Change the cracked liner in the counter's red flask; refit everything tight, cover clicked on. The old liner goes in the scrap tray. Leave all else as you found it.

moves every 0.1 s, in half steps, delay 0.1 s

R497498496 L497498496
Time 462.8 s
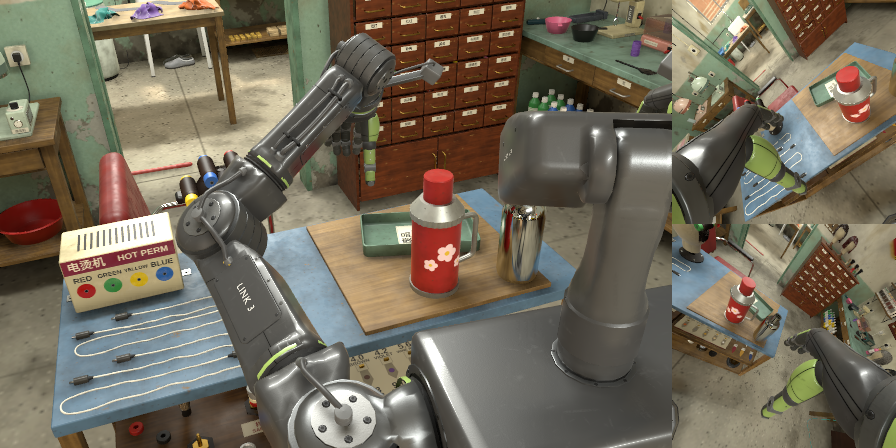C531 R606599453500600501479499598096t515488623i521606624m504606625r487607622l472604602e659562370 L501610481500600500520500402096t515512623i521394624m504394625r487393622l472396602e455599413

hold
Ri501500500r500489501l500498501
Ri502500500m501500500r500458494l502476507
Rm502500500r502437467l506446496
Rm502500500r503449447l507439468
Ri501500500r502476456l505461455
Rr501496479l501489465
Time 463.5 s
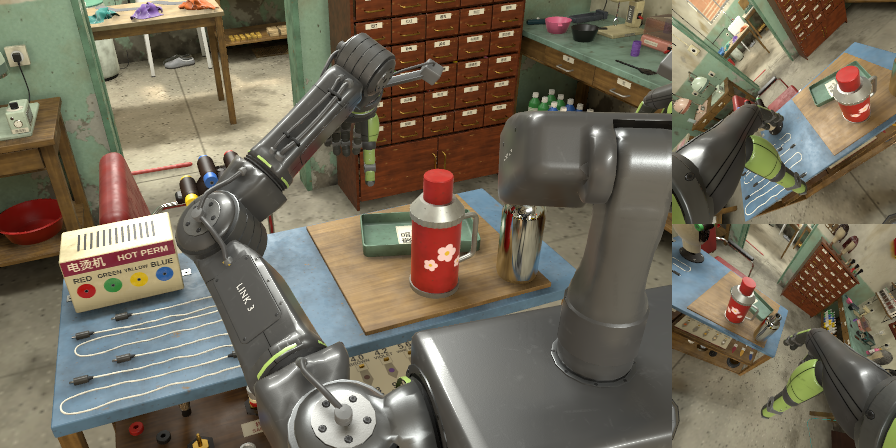C531 R606599453500600501479499598096t515488623i523606624m506606625r489543591l477550598e659562370 L501610481500600500520500402096t515512623i521394624m504394625r487393622l472396602e455599413

Rl500501483
Rr500500498
Rr500501496l501500497 Lt500501499i500498499
Lt500508497i500491496m500495498r500498499
Rr500500498 Lt499515492i500484491m500490494r500492495l499495497
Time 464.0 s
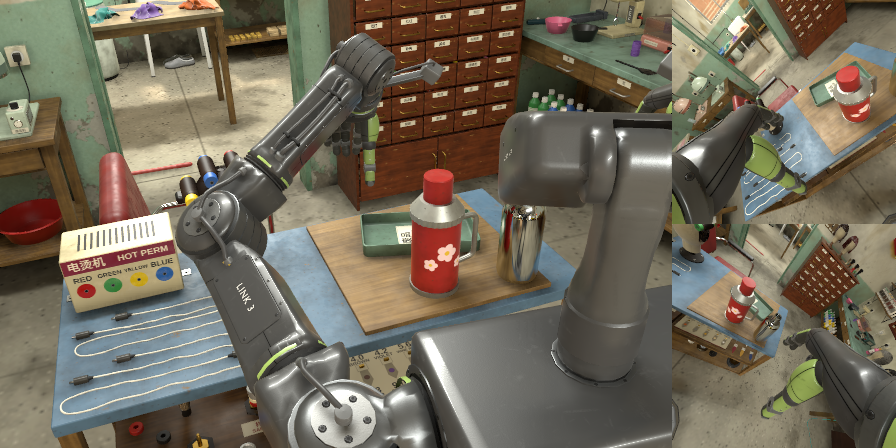C531 R606599453500600501479499598096t515488623i524605624m506606625r490540569l479539560e659562370 L501610481500600500520500402096t515512623i521394624m504394625r487393622l472396602e455599413

Rr500500499 Lt501520487i500478485m500481487r500485490l499489492
Lt501517486m500481486r500483488l498482484
Lt499510491i500490490m500487490l499487487
Lt499506494i500495494m500493494r500492494
Lr500494495l499496495
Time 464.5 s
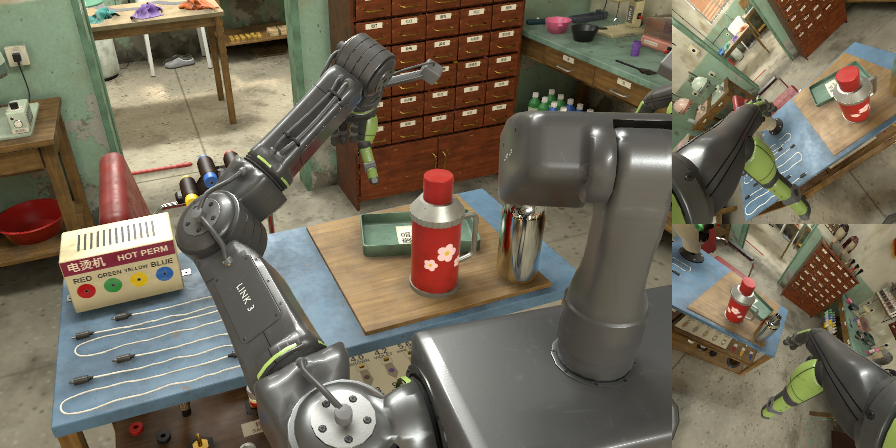C531 R606599453500600501479499598096t515488623i524605624m506606625r490540566l479539560e659562370 L501610481500600500520500402096t515535608i521373610m504372611r487375609l470380589e455599413

Lm500499499l499497496
B502497503
Ll499497496 B508491510
B516482519
B524474528
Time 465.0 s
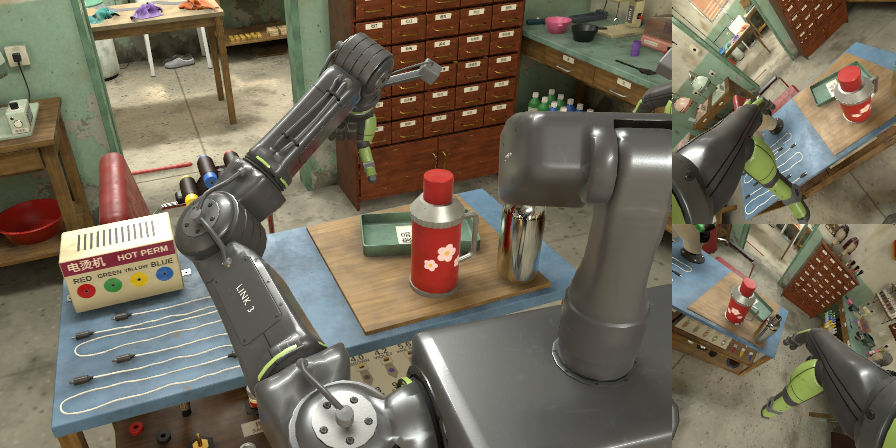C531 R605598454500600501478499598096t515488623i524605624m506606625r490540566l479539560e660562373 L500609481500600500521500402096t515536606i521370607m504370608r487369605l470378588e455599414

B532466537
B538460543
B542456548
B544455551
B545454552
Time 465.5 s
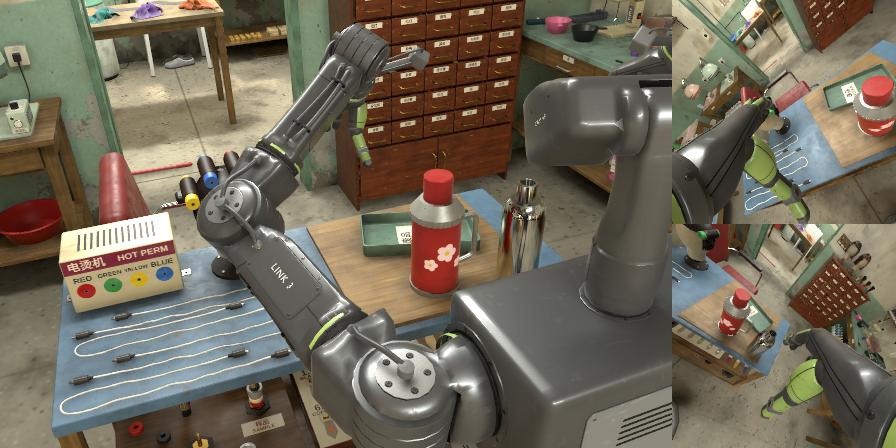C531 R604599484499600501464499593096t515488623i524605624m506606625r490540566l479539560e668562411 L496610496500600500535500406096t515536606i521370607m504370608r487369605l470377586e461599422

L495498495 B544455551
B541457547
B537461543
B531467537
B525474529
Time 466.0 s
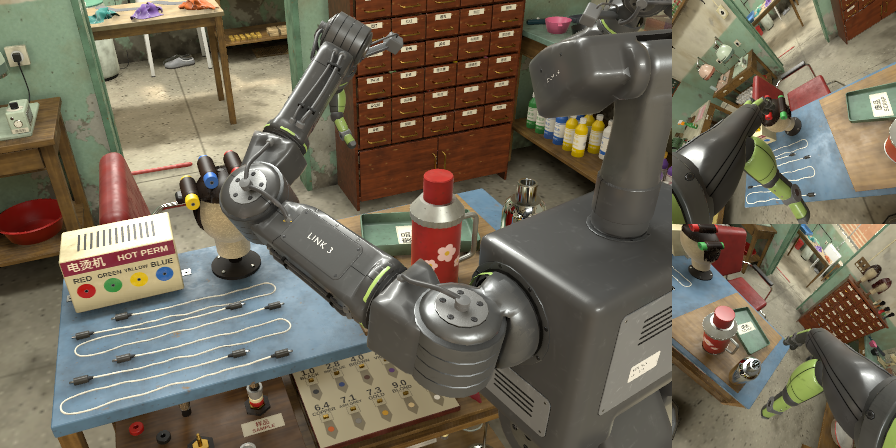C531 R594599521499600500448500585096t515488623i524605624m506606625r490540566l479539560e672562460 L486610513500600500551500414096t515536606i521370607m504370608r487369605l470377586e465599433

B517481520
B509490511
hold
hold
hold
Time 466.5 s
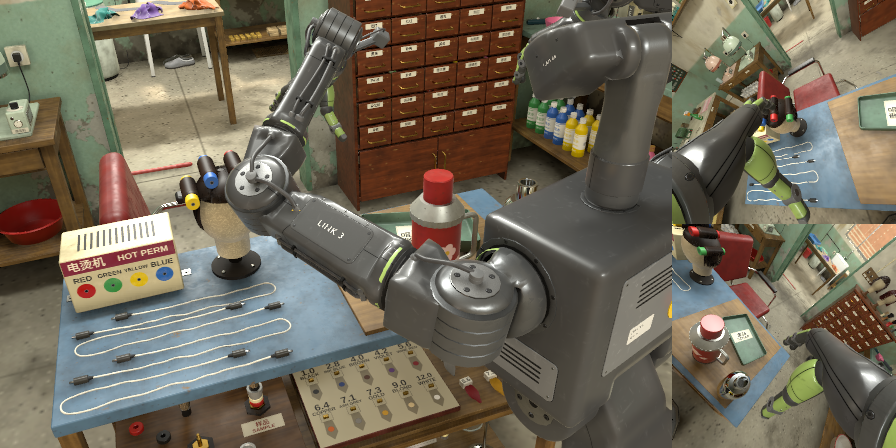C531 R589599534499600500442500582096t515488623i524605624m506606625r490540566l479539560e671562477 L482610518500600500557500418096t515536606i521370607m504370608r487369605l470377586e466599436

hold
hold
hold
hold
hold
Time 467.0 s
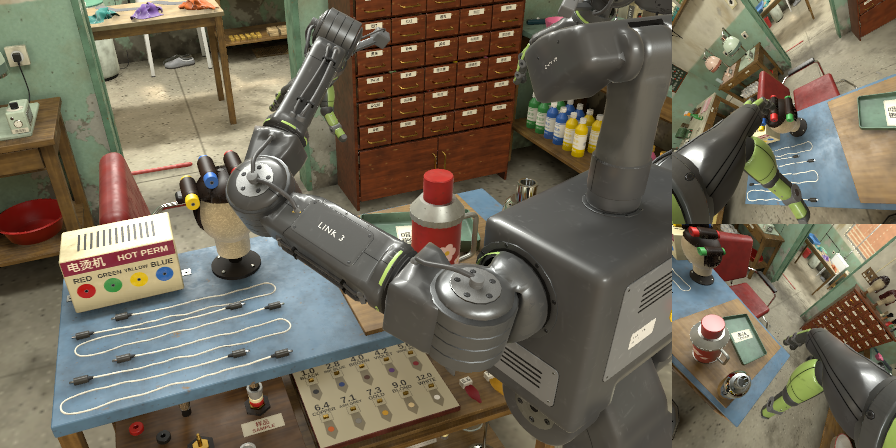C531 R589599534499600500442500582096t515488623i524605624m506606625r490540566l479539560e670562478 L482610518500600500557500418096t515536606i521370607m504370608r487369605l470377586e467599437

hold
R501498496 L499498496
R506500501500502502500
R513500505499504504500
R522502510497508507500
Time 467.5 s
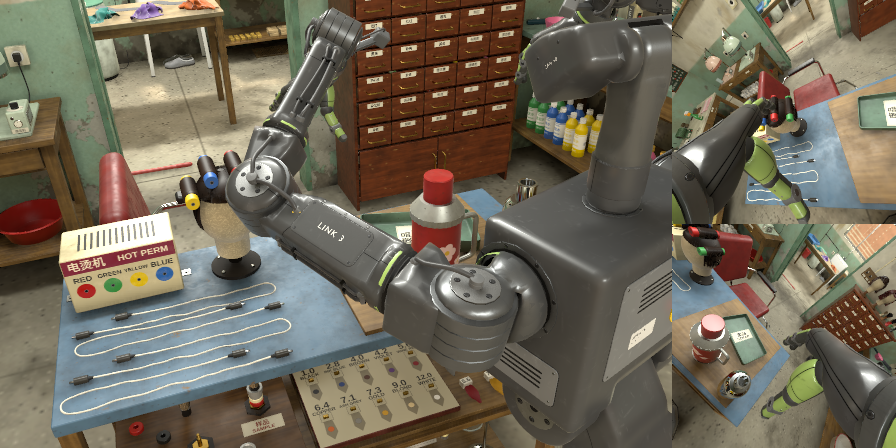C531 R590599533499600500443499582096t515488623i524605624m506606625r490540566l479539560e671563478 L482610517500600500557500418096t515536606i521370607m504370608r487369605l470377586e467599437

R533506512495512507500e524534507
R539510512494514509500e531546512
R542518516491514514500e533556514
R540524518489516515500e532564518
R537534519489516515500e529572523
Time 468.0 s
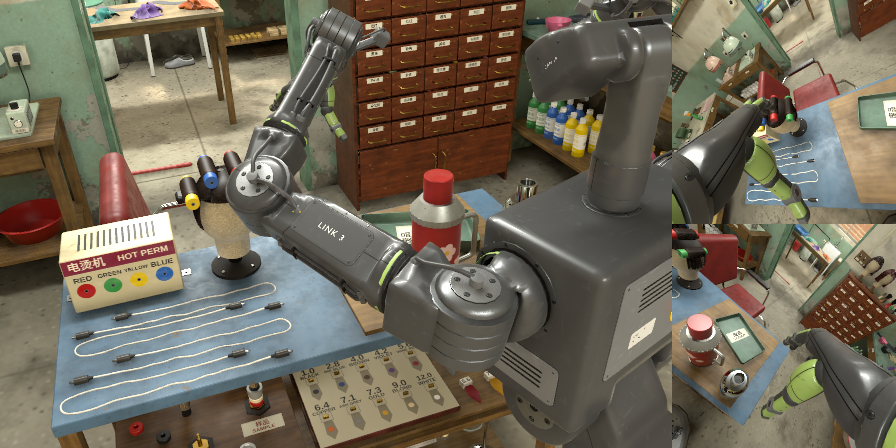C531 R598602537489599495452499588096t515488623i524605624m506606625r490540566l479539560e679573480 L482610517500600500557500418096t515536606i521370607m504370608r487369605l470377586e467599437

R528542519487514515500e526580527
R516548517484512513500e516586538
R501552516482510512500e507592545
R484554513482506512500e494592552
R465556509484502509500e480590561
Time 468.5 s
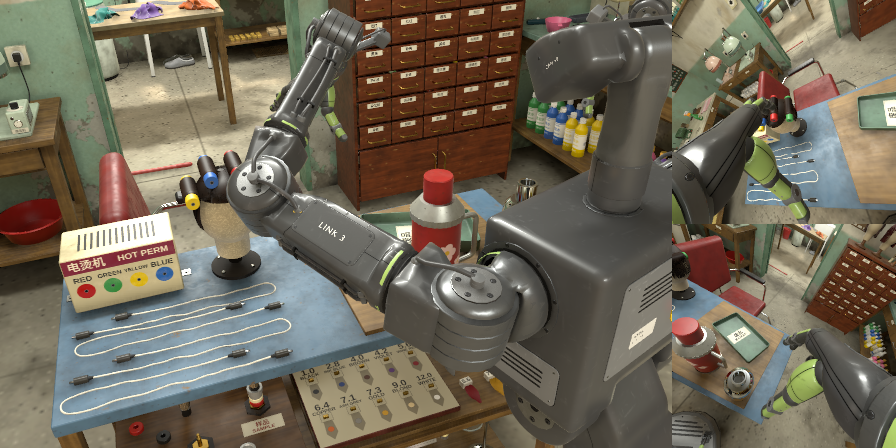C531 R604614543474595484463506593096t515488623i524605624m506606625r490540566l479539560e684596488 L482610518500600500557500418096t515536606i521370607m504370608r487369605l470377586e466600437

R448552505485498505500
R433544500488496500500e447572572 Le502502502
R417536495491494498500e432560577
R406522489495490495500e422542575
R400514482498488492500e414524571
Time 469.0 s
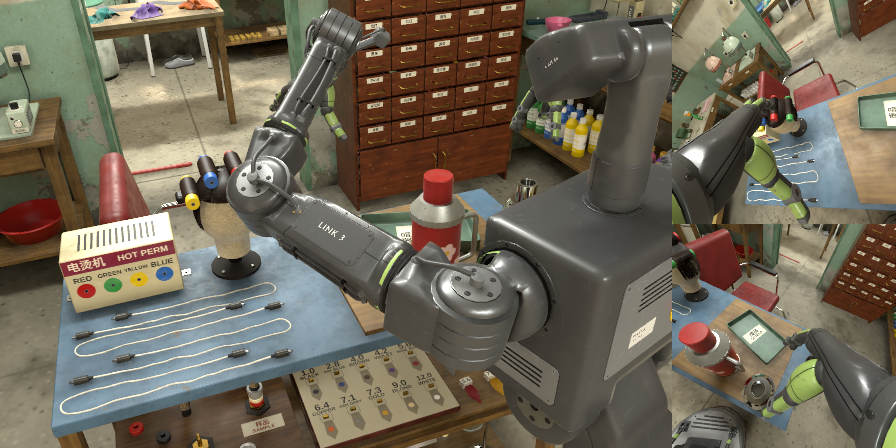C531 R588627544470591471461516591096t515488623i524605624m506606625r490540566l479539560e673617507 L482610518500600500557500418096t515536606i521370607m504370608r487369605l470377586e466600437

R399502476504488489500e405508566
R402494471510488488500e402498559
R408488468514490487500e404482548
R415482466518492486500e406468540
R422478467520492486500e411464533
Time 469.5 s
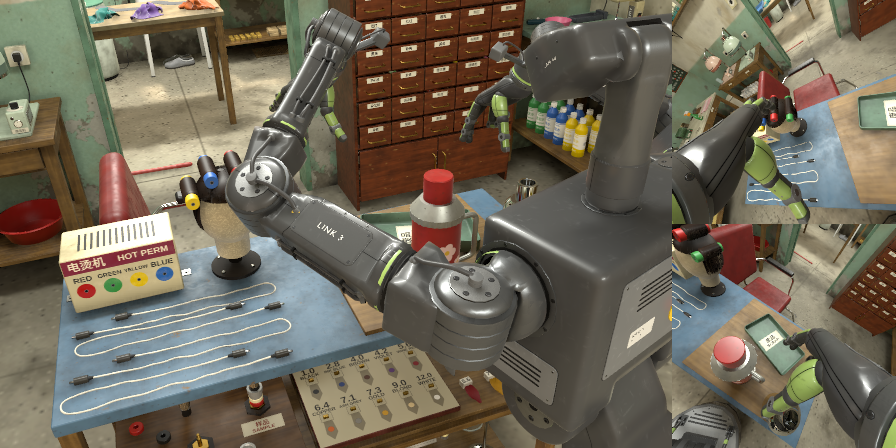C531 R562628539483595472453517587096t515488623i524605624m506606625r490540566l479539560e648619524 L482610517500600500557500418096t515536606i521370607m504370608r487369605l470377586e466599437

R434478467521494485500e419464523
R445472469522496489500e431458514
R453476471520498490500e438460509
R462480475517498492500e448470505
R470482482515498495500e462474502
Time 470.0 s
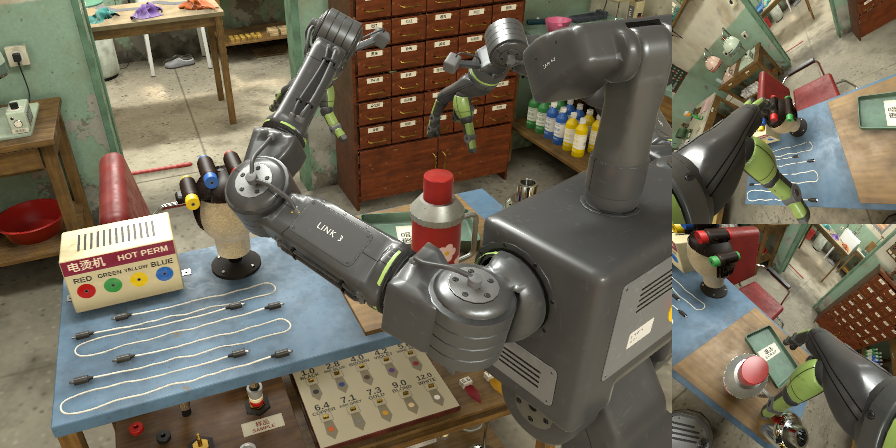C531 R545623531496600491451506587096t515488623i524605624m506606625r490540566l479539560e627608529 L482610517500600500557500418096t515536606i521370607m504370608r487369605l470377586e467600437

R479488486511498496500
R488490490507500496500
hold
R499496496
hold
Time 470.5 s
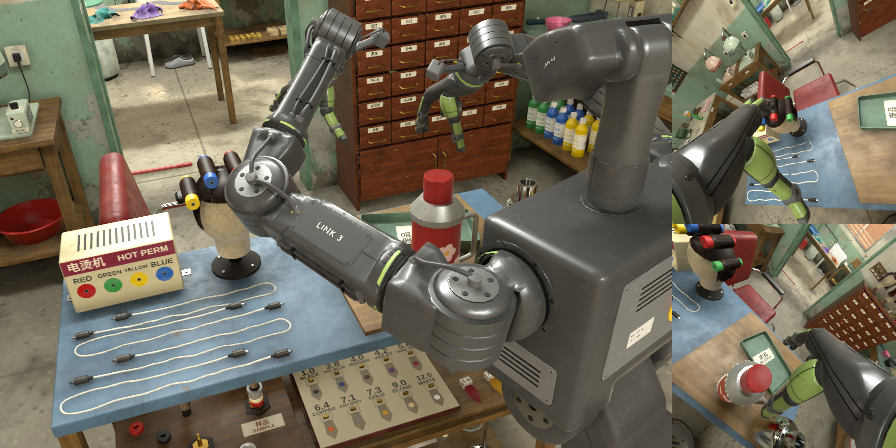C531 R540620529500600500450500587096t515488623i524605624m506606625r490540566l479539560e620603529 L482610517500600500557500418096t515536606i521370607m504370608r487369605l470377586e467600437

hold
R502498498
hold
hold
R501496496
hold
R501496496
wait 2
R500500498500502500500t500506501i500492501m500493500e504494499 L505516505506496501500t500495505i500505505m500505505r500505504l501502502
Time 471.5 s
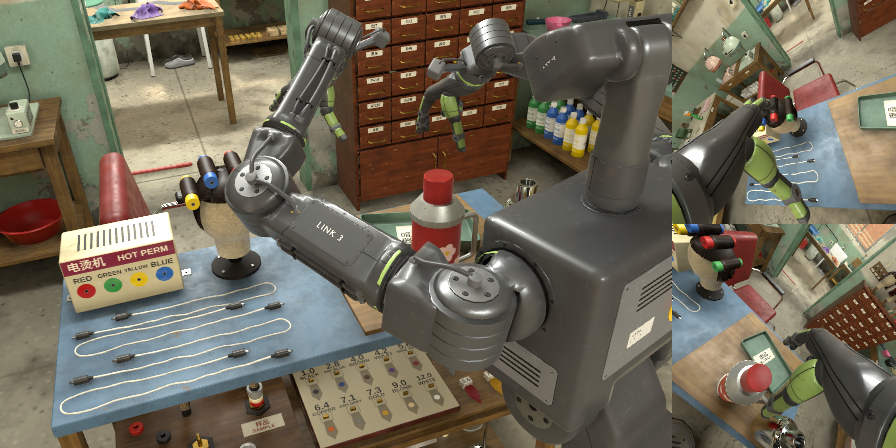C531 R541620528500600500450500587096t515488623i524605624m506606625r490540566l479539560e620603529 L482610517500600500557500418096t515536606i521370607m504370608r487369605l470377586e467600437

R499502496500506500500t500512501m500488500e502486498 L511540514514492499500
R501502496502508500500t500508501i500493501m500489500e500488498 L526574525528486496500i500505504m500505504r500505504
R499500496502506502500t500506500i500495500m500495500e500490498 L541600530542480494500t500498501m500502500
R500502498500506500500t500506501m500498500l500500499e502488498 L560608522550480486500t500488506i500507503m500505501
R502502498500508500500t501521501i500490501m500491500r500500497l500500498e502486498 L571594510554484477500t500498501i500501501m500501501
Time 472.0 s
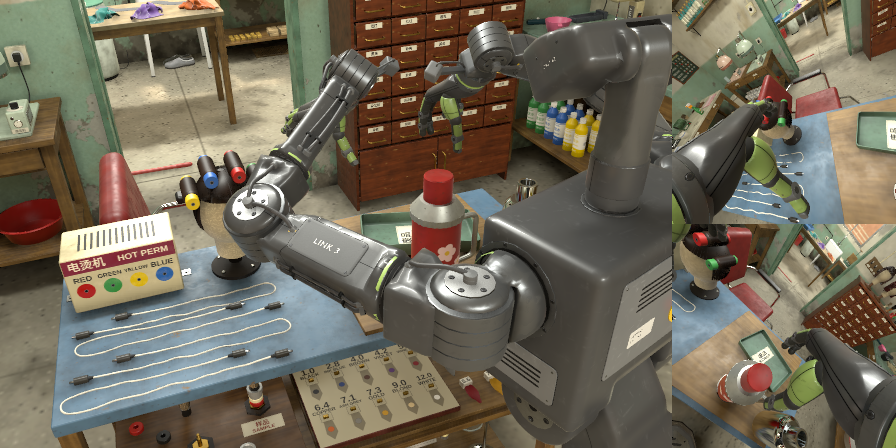C531 R540621528500600500454500589082t515498624i524596626m506595625r490540566l479539560e620600529 L487625524501598520565514426096t515532611i521376612m504375613r487375609l471382591e464612436

R501506496500512500500t500507501i500498501m500496500r500500499l500500499e498488498 L578576492553488469500t500492504i500505503m500503502
R501512496500514500500t500495499i500501500m500501500l500500501 L581560477550492465500t501485507i500509504m500505502
R499518496500516500500i500504499r500500501l500500501e495486497 L576542464547494462500t500504498i500499500m500499500
R500522498500518500500r500500501e497478495 L572532455544494458500i500494497
R500522498502518500500e495480495 L569536447542494455500
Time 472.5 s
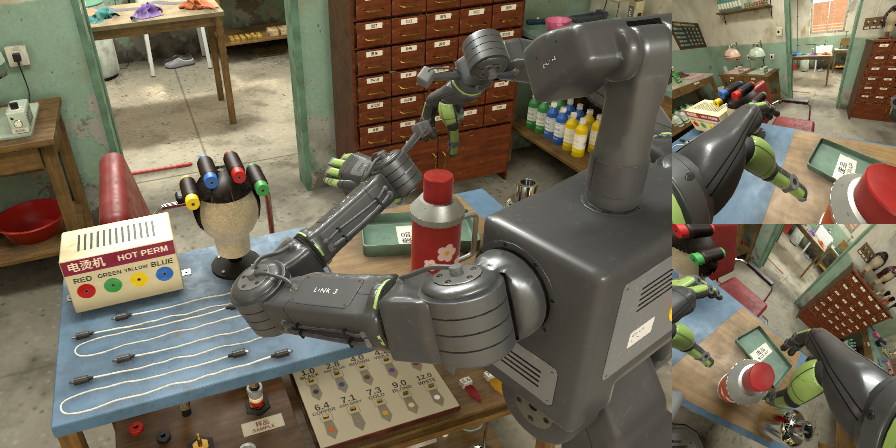C531 R541624528500600500464500593075t515503625i524592626m506592625r490540565l479539559e620597528 L509644523522574563579525443096t515518618i521384616m504380615r487375609l471382591e465641429

R499522496502518500500e491482496 L564548444541496453500t500506497m500498499
R499520496500518500500e489484496 L555568442539496453500t500502499
R502518498500516500500e491488498 L548586443535494454500
R502514500500512500500e493490497 L536598456525496464500
R500510498500510500500e493490497 L525602472516498476500
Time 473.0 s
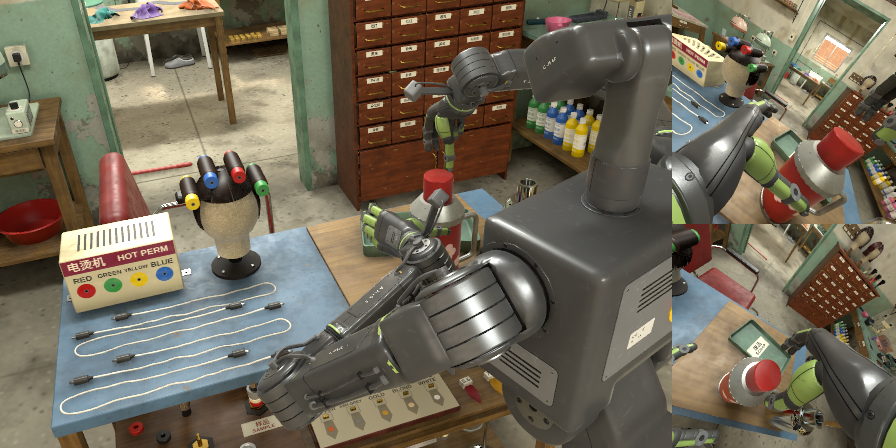C531 R540630528500600500480500598078t515500624i524593625m506593625r490540566l479539560e618592527 L526658509542532585589507454096t515530612i521376612m504376613r487375609l471382591e474669409

R500508498500510500500e493490497 L514598489508500488500e548552437
R500508498500508500500e495490497 L509588502e553546450
R502508498500508500500e495488497 L505566505e548534464
R502508498500508500500e495490497 L500538502e536522476
Re496494499 L500518500e522512487
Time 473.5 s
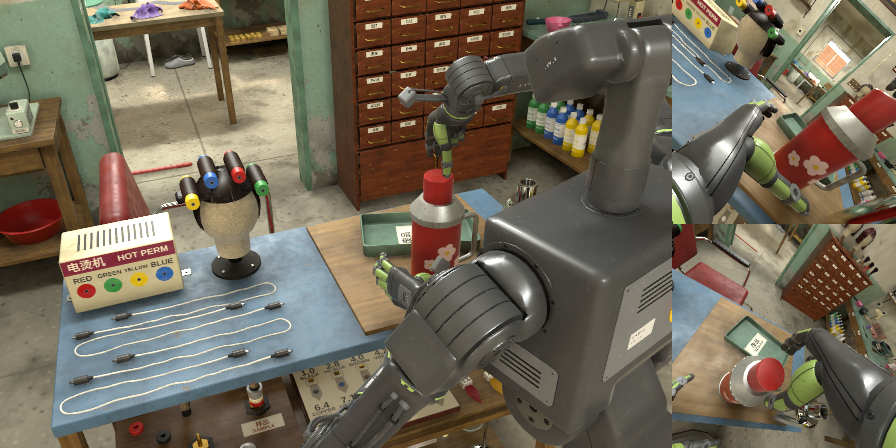C531 R540633528500600500489500599078t515500624i524593625m506593625r490540566l479539560e617589526 L530682507544521587589500455096t515530612i521376612m504376613r487375609l471381591e487682393

hold
hold
hold
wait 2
L501494496
hold
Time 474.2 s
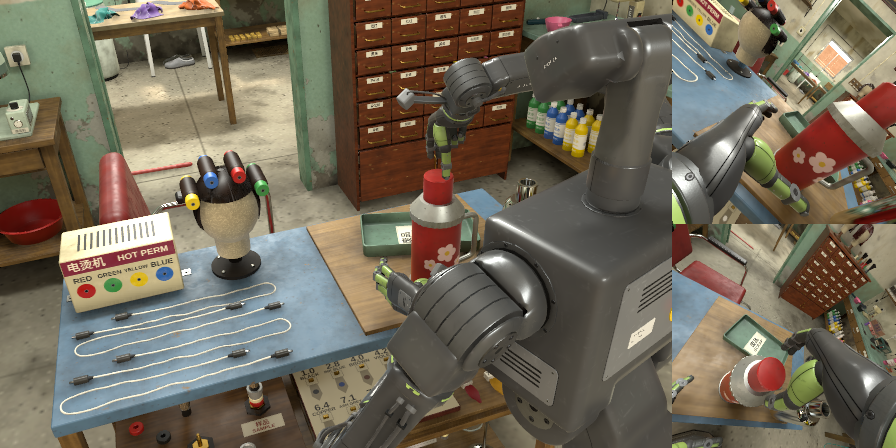C531 R540634528500600500491500600078t515500624i524593625m506593625r490540566l479539560e616588526 L530684507544521587589500455096t515530612i521376612m504376613r487375609l471381591e490684391

hold
L500498498
hold
L500498502t500496503i500505504m500505504r500504504l500505505
L509500514t500495503
L519502533i500505504m500505504r500505504l500505505
L527506552i500506504m500505504r500506504l500505504
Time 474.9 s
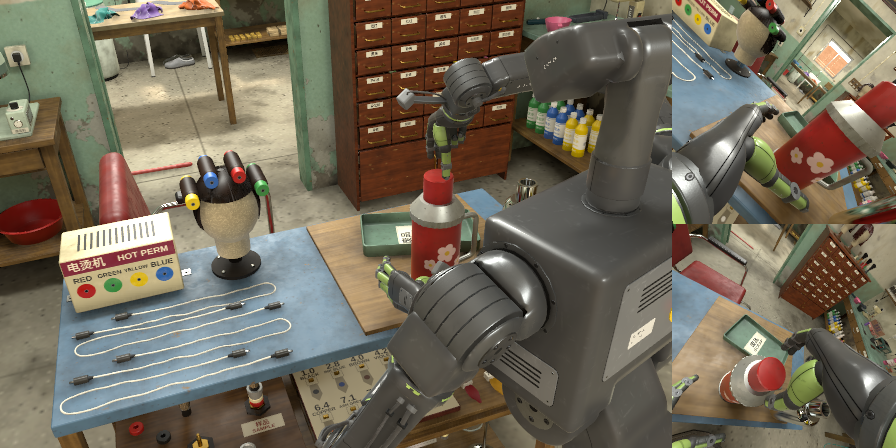C531 R540634528500600500491500600078t515500624i524593625m506593625r490540566l479539560e616588526 L531684509544521587589500455096t515527615i521380616m504380617r487378613l471386595e491684393

L533508563t500499501i500506504m500505504r500506504l500505504e535508562
L536508564t500498501i500506503m500506503r500505503e536504566
L533508561t500497502i500505503m500506503r500505503l500505503e537500560
L526504548t500496503i500505503m500506503r500505503l501507505e532498547
L517502531t500496503m500505503r500505503e521496532
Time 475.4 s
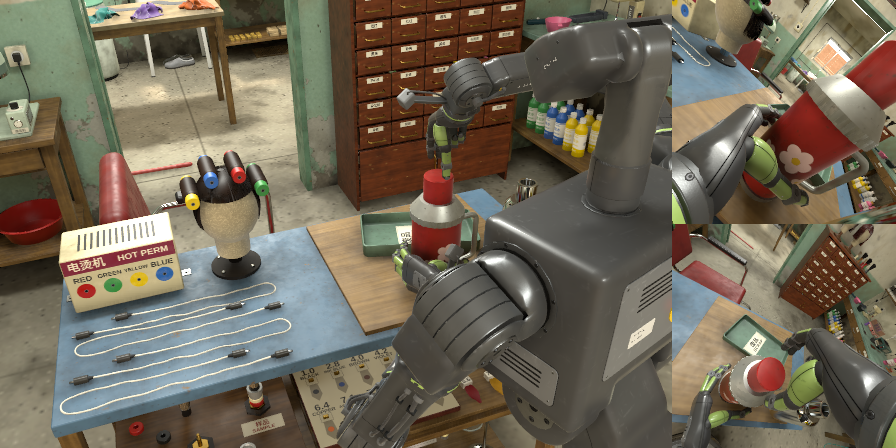C531 R541634528500600500491500600078t515500624i524593625m506593625r490540566l479539560e616588526 L540687526544521587589500455096t515523617i521388621m504388622r487387618l472394601e500686408

L507500513t500496503i500505503m500505503r500505503l500502502e509498516
Lt500494503i500501500m500505502r500505502e503500505
Lt500493504m500505501r500505501l500501501
Lt500498500m500505500r500505501l500504502
L505500497m500505500r500506500l500504502
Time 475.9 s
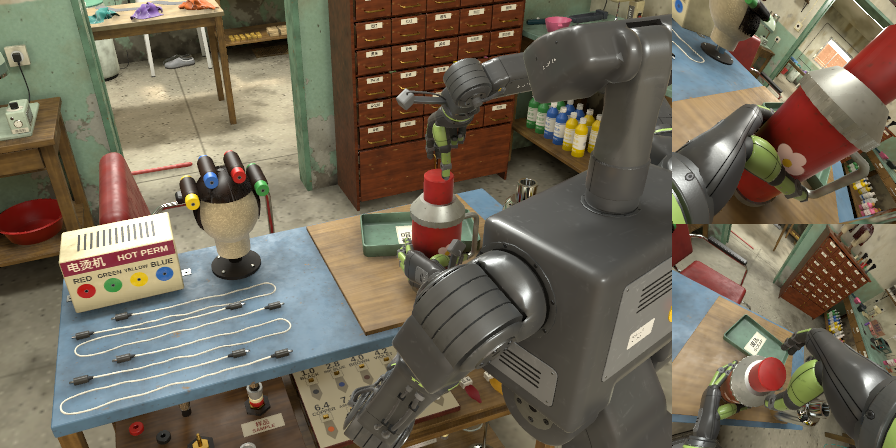C531 R540634528500600500491500600078t515500624i524593625m506593625r490540566l479539560e616588526 L541687529544521587589500455096t515521620i521388622m504396625r488395621l472399604e503686412

Lt500494502m500505500r500506500l500502501
L504504499t500481508i500510504m500502500r500504500
Lt500479509m500501500r500501500
Lr500502501
L504502499500500498500t499485505m500503500r500503501
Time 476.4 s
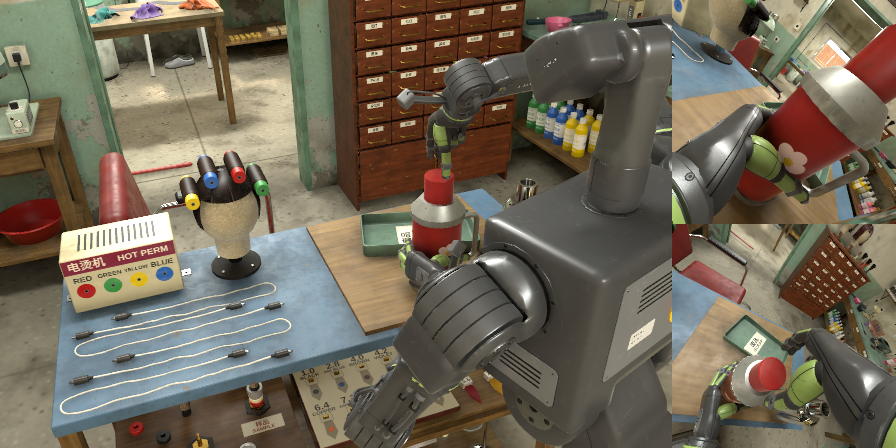C531 R540634528500600500491500600078t515500624i524593625m506593625r490540566l479539560e616588526 L541687529544521587589501455096t516520620i521389622m504397625r488398621l472401605e503686412

hold
hold
R500516500t500501500i500499500m500499500 Lt500488504i499510504m500504501
R500534502 L504502497500500500500
R502548502 Lt500486504i499511504r500504501
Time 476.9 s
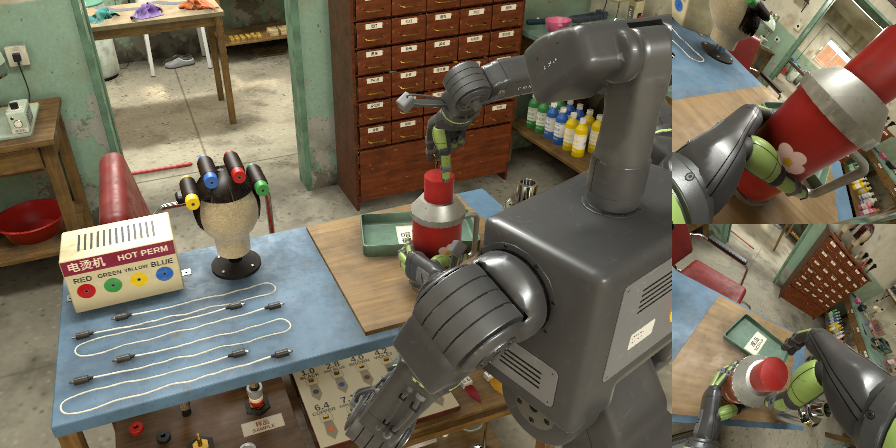C531 R540637528500600500491500600077t515500624i524593625m506593625r490540566l479539560e616589526 L541687529544520588589500455096t515518621i522390622m504398625r488398621l472401605e503686412

R502554500
R502544498 Lt499483505i499512504m500505500
R502530498
R502514498 Lt499483505i499514505m500506501r500505501
hold
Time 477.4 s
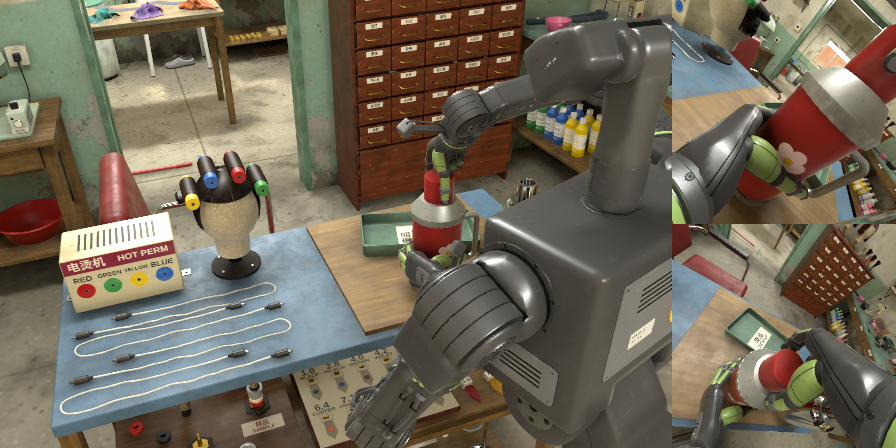C531 R540648529500600500491500600077t515501624i524593625m506592625r490540566l479539560e616595528 L541687529543520588590501456096t515517621i521391623m505399625r488398622l472401605e503686412

Lt499480506m500507501
hold
Rt500506500i500495500m500495500 Lt500475507i499515505m499506500r500504501
hold
Rt500506500i500495500m500495500 Lt500474507i498516505
Rt500505500i500495500m500495500 Lt500474507i499516505m500508501r500505501
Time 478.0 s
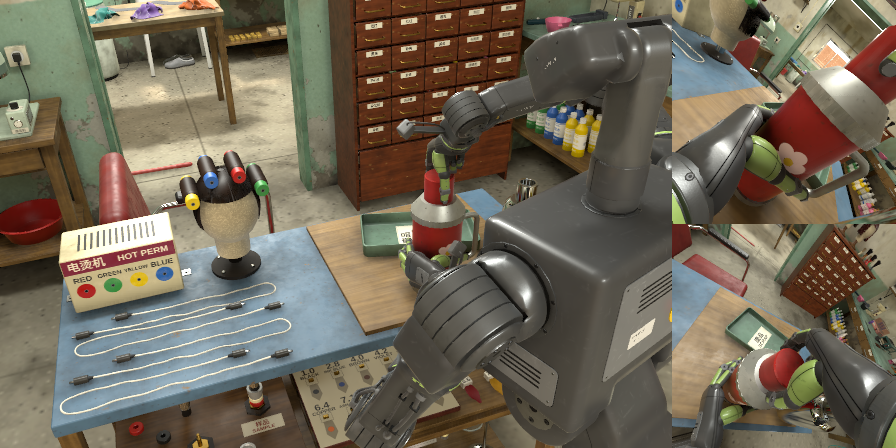C531 R541648529500600500491500600067t515506624i524588625m506588625r490540566l479539560e616595528 L541687529544520588589501455096t515518621i521391623m504399626r488399622l472401605e503686412

Rt500505500i500495500m500495500 Lt500473507i499517505
Rt500505500i500495500m500495500
Rt500505500i500495500m500495500 Lt500470507i499518505m500509500
Rt500499500i500495500m500495500 Lt499469507i499519505
Rt500499500i500499500m500495500 Lt499468507i499519505m500510500r500506501
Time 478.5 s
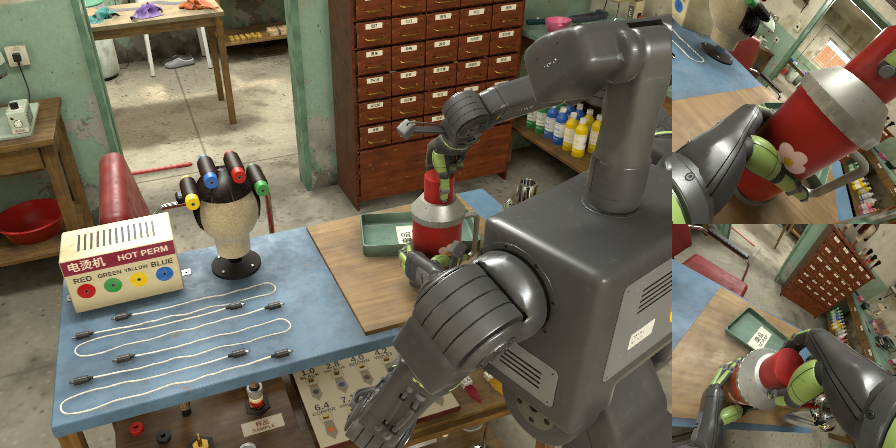C531 R541648529500600500491500600056t515511624i524581625m506581625r490540566l479539560e616595528 L541687529544520588589501455096t515518621i521392623m504399626r488398622l472401605e503686412

Rt500508500i500497500m500497499 Lt499469506i499519505m500511500r500507501
Rt502529495i499488498m500489497r500501498l500500498
Rt504545487i498478496m500481494r500500497l501500497 Lt499468506i499520505m500512501r500508501
Rt504549483i498475494m500477492 L502504500t499467506
R500492498t505549482i498473494m500475492r500500497l501501497 L502508500t499466506i499522505m500513500
R500486500r500500497 L504514497t499464506i499523505r500508501
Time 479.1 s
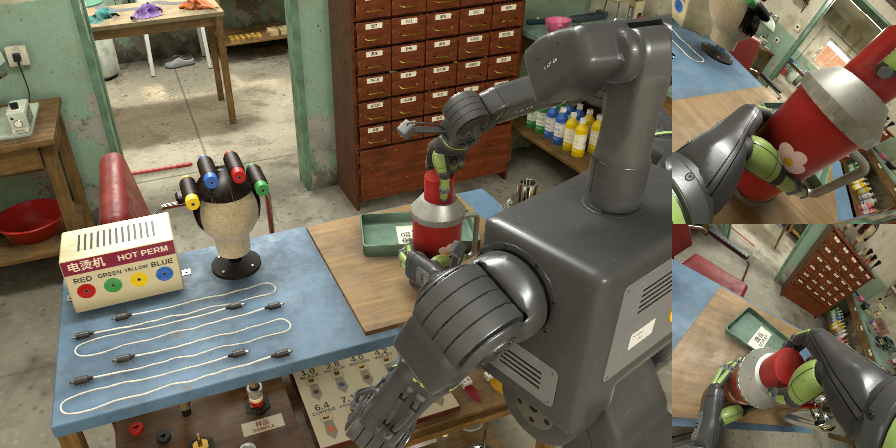C531 R541648529500600500491500600051t515514624i525580625m506579625r490540563l479539557e616595528 L541687529544520588589501455096t516516622i521392623m504399626r488399622l472401605e503686412

R498482500m499474491l500500498 L504518497
R498478498r500500497l500500498 L504522497t498462506i498521505r500509501
R500480498 L502522498t496461506m499514501
R500490500t505549482r500501497l500501498 L502522498t498451504i498524505m499511500r499505501
R500492500
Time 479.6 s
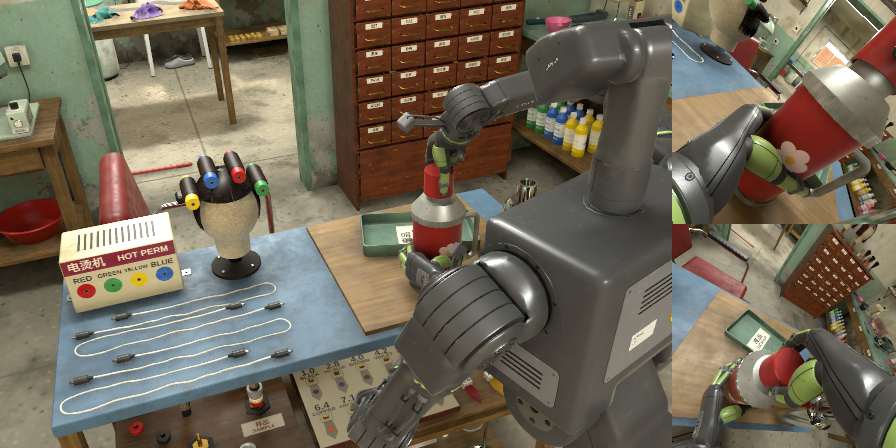C531 R540644529500600500491500600050t515514624i525580625m505579625r490540559l479540553e616594527 L541687529543520588589502455096t519516622i523391623m505399626r489399622l472401605e504686412

R500488500 Lt498449504i498527506m499512500r499506501
R500470502r499501498l500501498 L502516498t498449502r499506501
R500450502 L500510500
R500430500500504500500 L500504500t498447501i497530506m499514500
R497420495500508500500r500502499e492446481 L500500500t498447501i497532506m499515500r499507501e495496503
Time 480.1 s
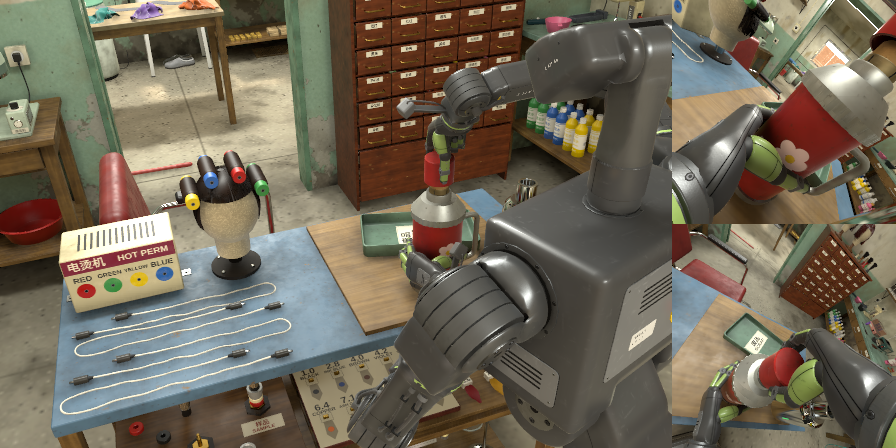C531 R540636529500600500491500600050t515514624i525580625m505579625r490542556l478542551e616591527 L541687529544520588589502455096t519512623i523390623m505398625r488398621l472401605e504686412

R482444483500510500500e475440477 L500500498t499446501m499516500r500508501
R461480471502512500500e450446474 Lt500446500m499517500
R435522454502516500500e415466475
R416552438500520500500e385480468 Lt502445500i499529506r500509502
R408570431500524500500e369494459
